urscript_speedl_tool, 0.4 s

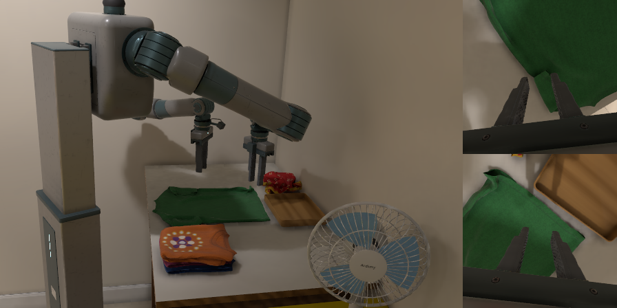R 130 641 1620, 0 100 0, 62 0 -79, 40. L -90 638 1723, 0 100 0, -31 0 -95, 40. Base. Camera 1539, 2 32 95, 100 -5 0

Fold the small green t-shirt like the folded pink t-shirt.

speedl(in_tool([0.058, -0.102, 0.030, -0.02, 0.00, 0.53]), a=5) # right
rq_move(175) # right
speedl(in_tool([-0.082, 0.057, 0.030, 0.01, 0.01, -0.47]), a=5) # left
rq_move(176) # left
set_base([0.000, 0.000, 0.000])
